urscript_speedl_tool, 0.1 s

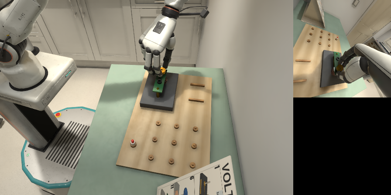R 29 558 615, 2 100 -2, -67 0 -75, 26, tips 21 43 176, 34 90 179, 9 90 178, -14 57 89, -31 56 80. Camera 670, -4 77 64, 100 5 0

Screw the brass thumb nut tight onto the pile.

speedl(in_tool([0.000, -0.004, 0.004, -0.01, 0.01, 0.16]), a=5)
rq_move(203)
set_thumb([0.000, 0.000, 0.000])
set_index([0.000, 0.000, 0.000])
set_middle([0.000, 0.016, 0.000])
set_ring([0.000, 0.000, 0.000])
set_little([0.000, 0.000, 0.000])
